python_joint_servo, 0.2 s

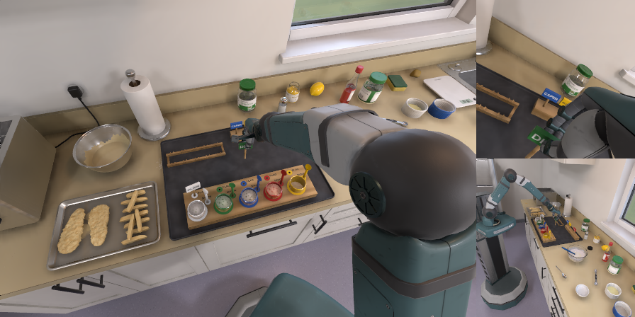R joints -55 30 104 8 16, 390 509 138, -11 13 -99, 74 67 1, 2, tips 15 36 124, 24 52 126, 7 54 125. Torso joints 707. Base. Head 40 55. Camera -4 220 738, 44 37 -82, 64 -77 0
arm.servo_j([-0.957, 0.516, 1.815, 0.136, 0.277])
arm.gripper.move(0.002)
arm.move_thumb(0.015, 0.036, 0.124)
arm.move_index(0.024, 0.052, 0.126)
arm.move_middle(0.007, 0.054, 0.125)
torso.move(0.707)
base.move(0.000, 0.000, 0.000)
head.move(0.696, 0.954)

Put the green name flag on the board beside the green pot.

arm.servo_j([-1.044, 0.461, 1.909, 0.106, 0.283])
arm.gripper.move(0.000)
arm.move_thumb(0.017, 0.050, 0.119)
arm.move_index(0.022, 0.045, 0.123)
arm.move_middle(0.006, 0.048, 0.122)
